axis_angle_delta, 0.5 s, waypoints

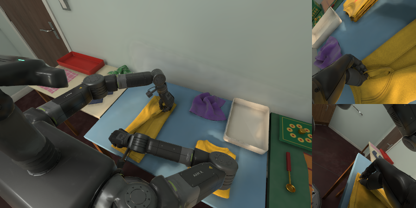R 236 68 33, 3 33 -94, 6 94 33, 0, tips 14 39 125, 20 49 125, 5 50 126, -13 47 122, -28 49 109. L 550 -41 30, 2 35 -94, 7 94 35, 0, tips 16 -43 123, 21 -56 125, 4 -54 125, -12 -50 121, -27 -52 109. Base. Camera 33 -304 725, 57 34 -74, 46 -89 -5

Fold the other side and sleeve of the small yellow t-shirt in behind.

right position: -0.1 -0.8 -0.8; rotation: 1.00 -0.03 0.00 2.6; thumb: 0.4 2.0 -0.8; index: -0.1 -1.1 -0.5; middle: 0.0 -0.7 -0.4; ring: 0.0 0.0 0.0; little: 0.0 0.0 0.0
left position: 0.0 0.0 0.0; rotation: -0.19 -0.69 0.70 0.6; thumb: 0.2 -1.4 -0.6; index: -0.1 1.0 -0.4; middle: 0.0 0.2 -0.1; ring: 0.0 -0.1 0.0; little: 0.0 0.0 0.0
base: 0.0 0.0 0.0
